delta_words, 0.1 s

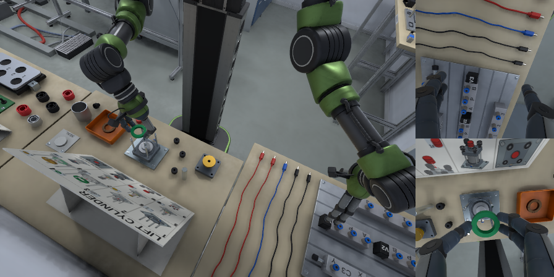R -161 588 418, -3 100 1, -89 -3 46, 42, tips 0 -30 145, 12 29 146, -12 30 146. L 436 586 224, 0 100 0, 36 0 93, 126, tips 0 75 145, 12 -74 147, -12 -74 147. Base. Camera 726, 9 82 56, 99 -10 0

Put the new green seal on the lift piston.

R right 12 down 30 near 1 tipaway 0 close 15t500511497i500492498m500491498 L right 0 B500500500
